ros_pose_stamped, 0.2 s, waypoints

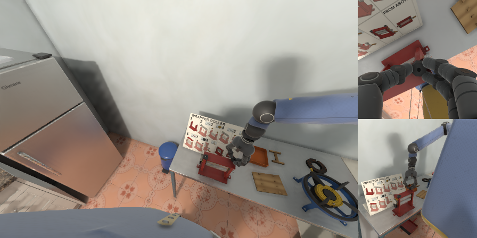R 576 -142 215, -1 2 -100, -52 -85 -1, 17, tips 0 -20 176, 15 19 177, -15 20 178. Camera 133 26 879, 66 28 -70, 38 -92 0
pose: {position: {x: 0.5764, y: -0.1424, z: 0.2154}, orientation: {x: -0.962, y: 0.272, z: 0.008, w: 0.009}}
gripper: {position: 0.0167}
thumb: {thumb_x: 0.0000, thumb_y: -0.0200, thumb_z: 0.1757}
index: {index_x: 0.0152, index_y: 0.0185, index_z: 0.1771}
middle: {middle_x: -0.0152, middle_y: 0.0200, middle_z: 0.1775}

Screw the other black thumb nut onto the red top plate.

pose: {position: {x: 0.5767, y: -0.1441, z: 0.2141}, orientation: {x: -0.887, y: 0.462, z: 0.004, w: 0.007}}
gripper: {position: 0.0020}
thumb: {thumb_x: 0.0000, thumb_y: 0.0108, thumb_z: 0.1598}
index: {index_x: 0.0152, index_y: -0.0044, index_z: 0.1669}
middle: {middle_x: -0.0152, middle_y: -0.0049, middle_z: 0.1673}
